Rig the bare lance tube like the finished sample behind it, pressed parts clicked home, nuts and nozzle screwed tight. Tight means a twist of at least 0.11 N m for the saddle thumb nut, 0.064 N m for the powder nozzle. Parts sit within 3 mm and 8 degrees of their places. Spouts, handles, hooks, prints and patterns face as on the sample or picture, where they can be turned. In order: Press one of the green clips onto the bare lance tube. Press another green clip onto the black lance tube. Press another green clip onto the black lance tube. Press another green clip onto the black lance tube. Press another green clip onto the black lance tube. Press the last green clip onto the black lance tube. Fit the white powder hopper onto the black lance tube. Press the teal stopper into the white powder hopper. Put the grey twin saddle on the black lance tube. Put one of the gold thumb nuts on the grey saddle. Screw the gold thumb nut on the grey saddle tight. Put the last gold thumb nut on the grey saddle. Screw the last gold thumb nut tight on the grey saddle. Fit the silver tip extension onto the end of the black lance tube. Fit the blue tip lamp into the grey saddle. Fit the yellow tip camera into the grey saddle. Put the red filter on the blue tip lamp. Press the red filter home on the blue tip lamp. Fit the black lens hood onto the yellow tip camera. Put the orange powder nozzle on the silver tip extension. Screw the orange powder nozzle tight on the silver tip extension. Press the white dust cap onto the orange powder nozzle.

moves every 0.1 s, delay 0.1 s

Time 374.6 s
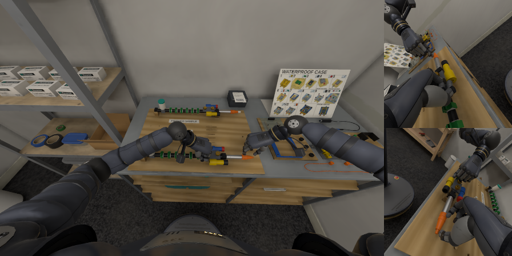C550 R571638324500600500400500503020t515523625i516571625m507543574r490540566l478540559e633571262 L514643323502600504400502503000t535435602i521458564m506459564r490463559l478463555e419608293 E502550

R501510499
R501506505
R502505507
R502505507i499501500
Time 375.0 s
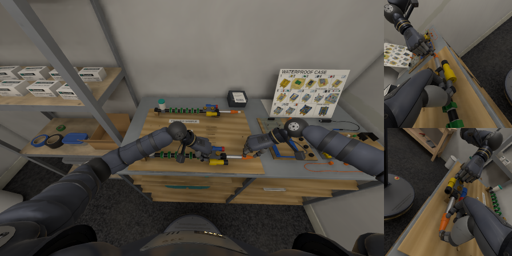C550 R571640324499600500400499503019t515523625i516570625m507543574r490540566l478540559e633571261 L514643323502600504400502503000t535435602i521458564m505460564r490463559l478463555e419608293 E502550

R503506508
R503507509
R503508508 Lm500498503
R503508505i498502501
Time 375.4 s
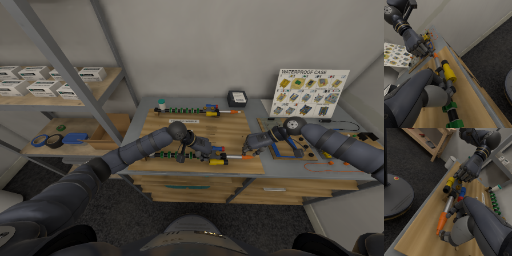C550 R571639326499600500400499503019t515523625i516570625m507543574r490540566l478540559e633572262 L514643324502600504400502503000t535435602i521458564m505460564r490463559l478463555e419608294 E502550

Lm500498502
Ri499502501
hold
Lm500499503
